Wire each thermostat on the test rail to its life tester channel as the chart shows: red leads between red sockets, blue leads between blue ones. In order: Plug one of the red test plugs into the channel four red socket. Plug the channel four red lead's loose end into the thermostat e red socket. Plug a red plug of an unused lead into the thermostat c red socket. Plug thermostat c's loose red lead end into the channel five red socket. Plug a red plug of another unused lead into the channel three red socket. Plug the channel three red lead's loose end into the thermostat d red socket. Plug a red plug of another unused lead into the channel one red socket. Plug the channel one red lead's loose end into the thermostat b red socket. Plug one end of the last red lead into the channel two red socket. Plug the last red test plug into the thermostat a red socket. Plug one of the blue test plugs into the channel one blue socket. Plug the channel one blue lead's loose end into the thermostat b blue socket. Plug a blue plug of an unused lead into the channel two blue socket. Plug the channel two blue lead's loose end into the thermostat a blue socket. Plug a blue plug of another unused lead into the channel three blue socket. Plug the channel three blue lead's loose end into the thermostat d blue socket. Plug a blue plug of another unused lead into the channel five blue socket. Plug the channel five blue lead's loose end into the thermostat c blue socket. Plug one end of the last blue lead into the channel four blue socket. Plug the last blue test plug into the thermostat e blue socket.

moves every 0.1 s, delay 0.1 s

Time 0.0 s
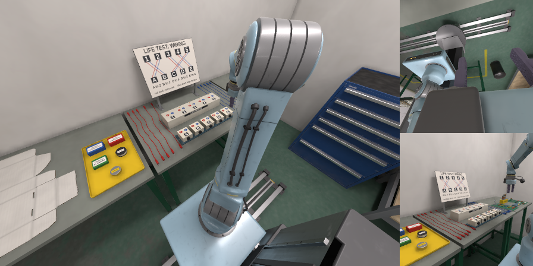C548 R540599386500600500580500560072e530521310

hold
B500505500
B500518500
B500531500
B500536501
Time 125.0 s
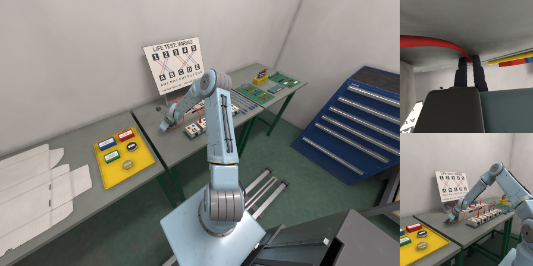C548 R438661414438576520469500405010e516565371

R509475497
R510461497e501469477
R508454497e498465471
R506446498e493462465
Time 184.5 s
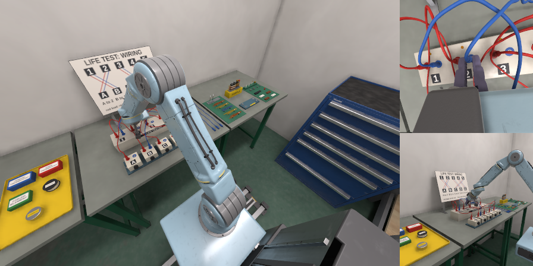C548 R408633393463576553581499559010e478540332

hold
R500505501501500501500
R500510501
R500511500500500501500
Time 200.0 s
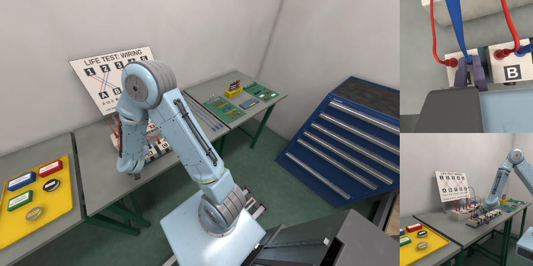C548 R415648348458570558581500559010e473540328

hold
hold
hold
hold
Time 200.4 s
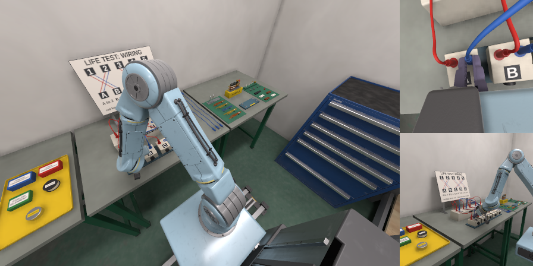C548 R415648348458570558581500559010e473540328

hold
hold
hold
hold
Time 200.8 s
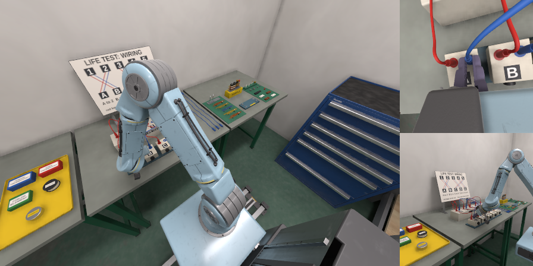C548 R415648348458570558581501559010e473540328

hold
hold
R500498500500500501510
hold
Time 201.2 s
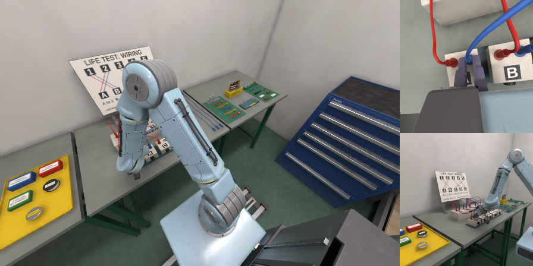C548 R414648348457570557581501559011e473540328

R501497499
R502493495
R503486492
R505477491
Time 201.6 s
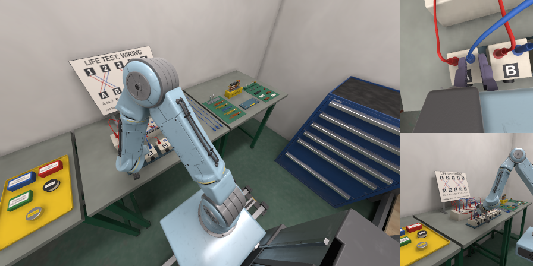C548 R415644346457570557581501559021e476538325

R505468492
R504459494500500499500
R502452496
R501447498
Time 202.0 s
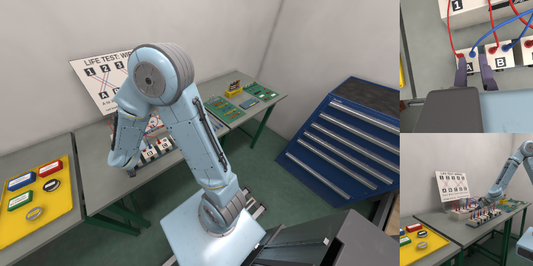C548 R417627343458570558581501559021e489527313

R501445499
R500449500
R500456500
R499464501
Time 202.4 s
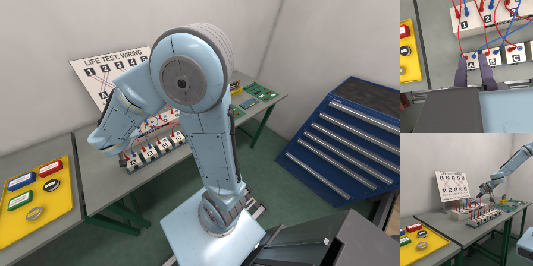C548 R417605343458570557581501559021e503520299

R500471500
R500484500
hold
hold
